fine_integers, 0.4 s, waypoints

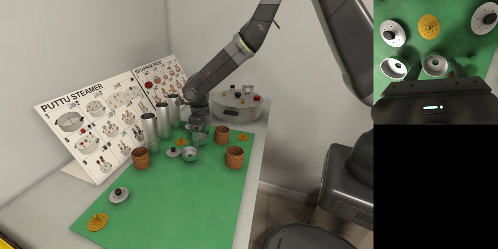R 589 92 44, 0 0 -100, 23 -97 0, 74. Base. Camera 254 604 468, 53 -68 -50, -80 -59 -4
58901,9151,4353,31184,3562,-51,7433,0,0,0

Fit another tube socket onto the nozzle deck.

58944,9204,4401,31190,3563,61,3067,0,-7,-3
